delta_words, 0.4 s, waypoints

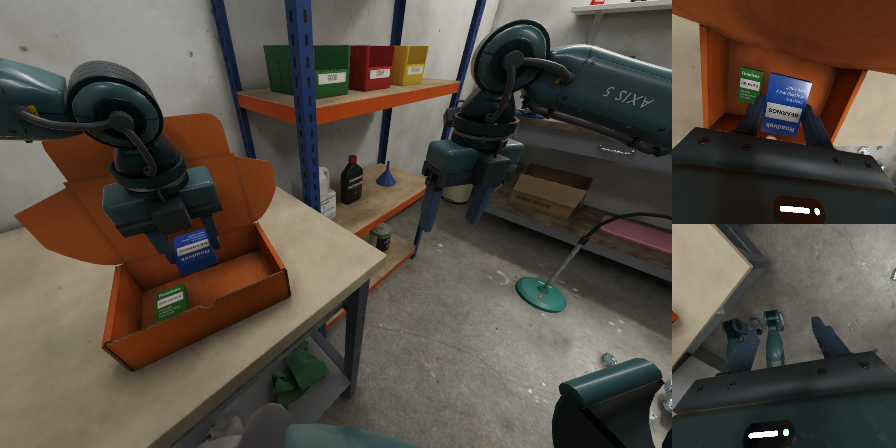R 182 217 306, 1 100 0, 97 -1 24, 74. L -221 248 273, -9 98 15, 85 0 53, 50. Base. Camera 1214, 0 60 80, 100 0 0

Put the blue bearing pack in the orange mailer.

R right 0 tipaway 0 L down 67 tipaway 0 close 4 B500500500
